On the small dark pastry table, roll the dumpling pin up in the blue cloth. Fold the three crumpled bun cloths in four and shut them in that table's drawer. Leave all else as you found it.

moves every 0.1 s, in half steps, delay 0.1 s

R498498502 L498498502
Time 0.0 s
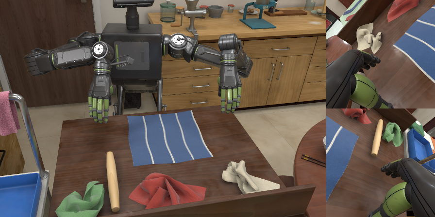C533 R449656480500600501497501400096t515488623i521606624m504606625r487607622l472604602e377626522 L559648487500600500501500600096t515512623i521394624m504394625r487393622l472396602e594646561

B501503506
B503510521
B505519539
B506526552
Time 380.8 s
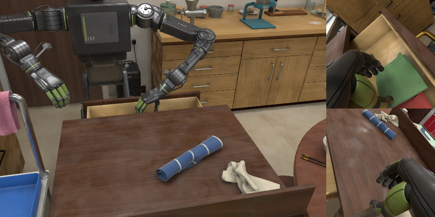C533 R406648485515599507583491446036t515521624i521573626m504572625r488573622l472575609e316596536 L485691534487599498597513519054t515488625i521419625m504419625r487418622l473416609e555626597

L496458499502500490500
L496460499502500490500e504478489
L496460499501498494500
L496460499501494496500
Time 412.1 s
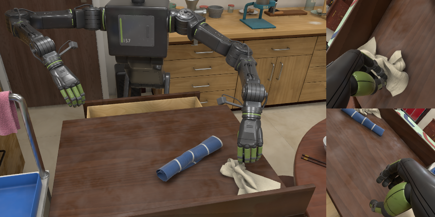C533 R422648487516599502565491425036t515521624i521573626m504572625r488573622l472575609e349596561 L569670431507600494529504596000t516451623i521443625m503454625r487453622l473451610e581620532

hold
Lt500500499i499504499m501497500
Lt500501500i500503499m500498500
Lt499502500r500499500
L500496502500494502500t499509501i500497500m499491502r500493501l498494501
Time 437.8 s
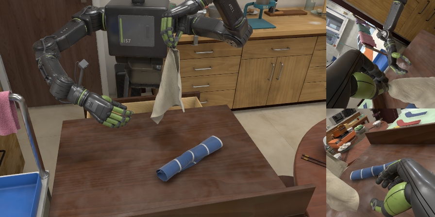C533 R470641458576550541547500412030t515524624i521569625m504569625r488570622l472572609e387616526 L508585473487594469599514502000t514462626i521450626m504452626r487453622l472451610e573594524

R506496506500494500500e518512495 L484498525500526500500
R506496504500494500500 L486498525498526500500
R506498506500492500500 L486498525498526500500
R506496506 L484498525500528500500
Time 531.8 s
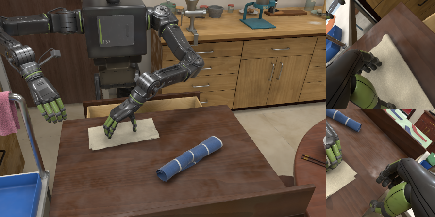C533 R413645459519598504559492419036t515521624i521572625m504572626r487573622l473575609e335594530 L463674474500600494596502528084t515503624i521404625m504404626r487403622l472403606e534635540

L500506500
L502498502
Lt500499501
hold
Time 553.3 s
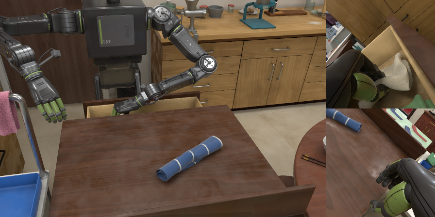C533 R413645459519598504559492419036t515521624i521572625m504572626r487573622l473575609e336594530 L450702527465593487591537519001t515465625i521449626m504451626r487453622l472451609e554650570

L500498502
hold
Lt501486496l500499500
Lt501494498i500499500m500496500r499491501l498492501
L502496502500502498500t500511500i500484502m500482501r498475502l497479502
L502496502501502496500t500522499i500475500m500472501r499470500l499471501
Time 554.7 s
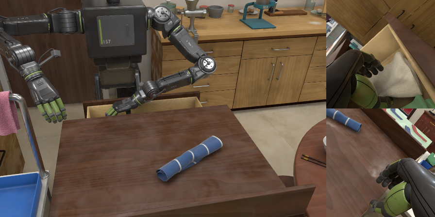C533 R413645459519598504559492419036t515521624i521572625m504572626r487573622l473575609e336594530 L450701528472595488594530519056t515489625i521418625m504418625r487417622l472415609e553651569

L502496502501502496500
L502496500
L500496502501500496500
L502498502501500494500
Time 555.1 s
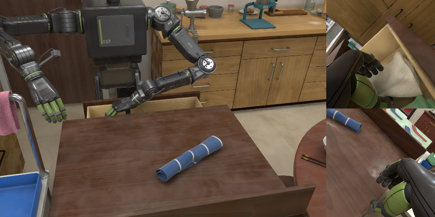C533 R413645459519598504559492419036t515521624i521572625m504572626r487573622l473575609e336594530 L451701527474596489594527518056t515489625i521418625m504418625r487417622l472415609e553650568

L502496502
L502496500501500496500
L500496502501500496500
hold
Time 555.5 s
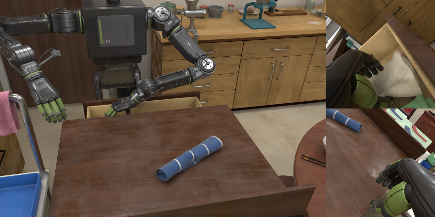C533 R413645459519598504559492419036t515521624i521572625m504572626r487573622l473575609e336594530 L451701528478597490595524519056t515489625i521418625m504418625r487417622l472415609e552650567

hold
L502498500
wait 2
L505496503500500498500
L509492504501500496500
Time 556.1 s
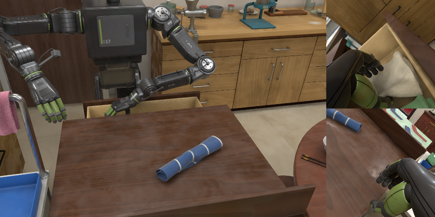C533 R413645459519598504559492419036t515521624i521572625m504572626r487573622l473575609e336594530 L451700528478597491596523518056t515489625i521418625m504418625r487417622l472415609e552650566

L514488503501498496500
L516484503501498494500
L517478505501500494500
L515476507501500494500
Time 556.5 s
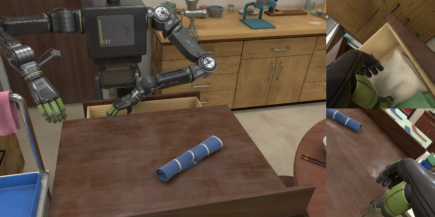C533 R413645459519598504559492419036t515521624i521572625m504572626r487573622l473575609e336594530 L454698528482598491596519519056t515489625i521418625m504418625r487417622l472415609e553649567

L513472507
L511472504501500496500
L509470504501500496500
L507470504501500496500
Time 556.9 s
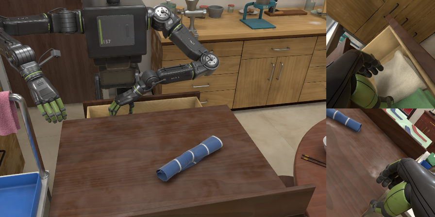C533 R413645459519598504559492419036t515521624i521572625m504572626r487573622l473575609e336594530 L456692529486599492597516520056t515489625i521418625m504418625r487417622l472415609e556646566

L507470505500498498500
L507470505500498498500
L507470504501498496500
L505470503
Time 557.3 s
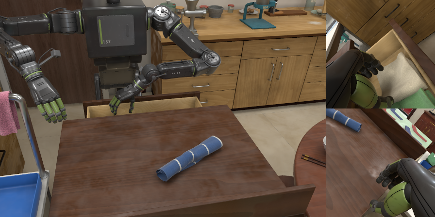C533 R413645459519598504559492419036t515521624i521572625m504572626r487573622l473575609e336594530 L458686530488599492597514521056t515489625i521418625m504418625r487417622l472415609e557643565

L505470505500498498500
L505468505500498498500
L503470505501498496500
L501474504
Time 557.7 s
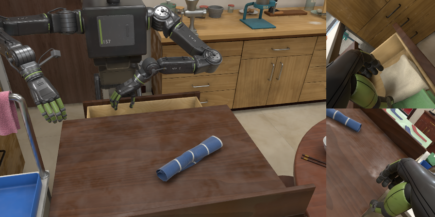C533 R413645459519598504559492419036t515521624i521572625m504572626r487573622l473575609e336594530 L459680530490599492597512522056t515489625i521418625m504418625r487417622l472415609e558640564

L500480502
L502486502500498498500
hold
L500496502500500500500
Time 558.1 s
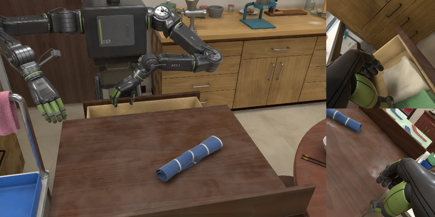C533 R413645459519598504559492419036t515521624i521572625m504572626r487573622l473575609e336594530 L459676531492599492597510523056t515489625i521418625m504418625r487417622l472415609e558639562

hold
L502498502
L502496502t500495500i500505500m500505500r500505500l500505500
L505490503500498502500
L509484506500494502500t500495500i500505500m500505500r500505500l500505500
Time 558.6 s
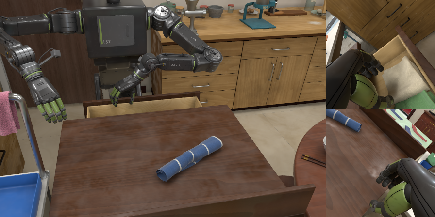C533 R413645459519598504559492419036t515521624i521572625m504572626r487573622l473575609e335594529 L459676531491599492597510523051t515486625i521420625m504420625r487420622l472418609e558639562

L515476507500490502500t500496500i500505500m500505500r500505500l500505500
L519470508501486504500t500496499i500505500m500505500r500505500l500505500
L525468509501484504500t500496499i500505500m500505500r500505500l500505500e524478521
L528470512501482504500t500495500i500505500m500505500r500505500l500505500
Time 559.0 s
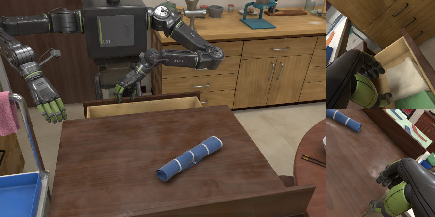C533 R413645459519598504559492419036t515521624i521572625m504572626r487573622l473575609e335594530 L462671532490599492594512531039t515481624i521426625m504427625r487426622l472425609e561637565

L532476513499482504500i500505500m500505500r500505500l500505500
L534486513499480504500t500497500i500505500m500505500r500505500l500505500
L534490513499480504500t500496500i500505500m500505500r500505500l500505500
L534492513501480504500t500495500i500505500m500505500r500505500l500505500
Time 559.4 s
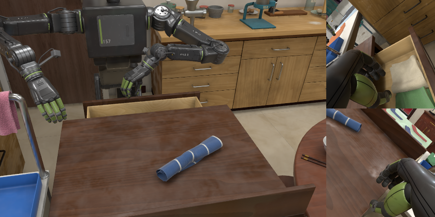C533 R413645459519598504559492419036t515521624i521572625m504572626r487573622l473575609e335594529 L469667534488599490588515544029t515477624i521433625m504433625r487432622l472431609e567633572

L525494507501486504500i500505500m500505500r500506500l500505500
L512498502500494502500t500495500i500505500m500505500r500506500l500505500
Lt500495500i500505500m500505500r500506500l501505500
Lt500495500i500505500m500505500l501505500
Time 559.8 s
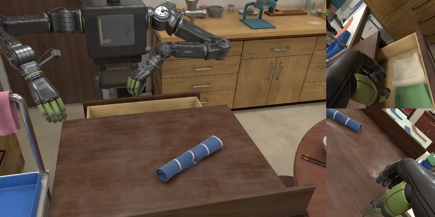C533 R413645459519598504559492419036t515521624i521572625m504572626r487573622l473575609e336594529 L473666535487598489584517552017t515471624i521439626m504439625r487440622l472437609e570631579

Lt500495500i500504500r500503500
Lt499495500
Lt500498500
Lt500494498i500504499m500502499 B499500500
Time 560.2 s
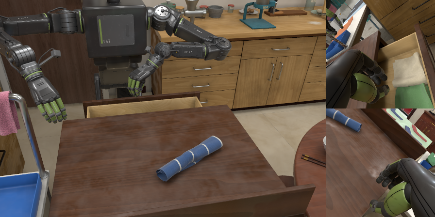C533 R413645459519598504559492419036t515521624i521572625m504572626r487573622l473575609e336594529 L473666535487599489584517552007t515465625i521443626m504443625r487443622l473441609e570631579

Lt500498500i500501500m500501500 B492500500
Li500499500m500500501 B479500500
Lm500499501 B464500500
Li500499500 B451500500
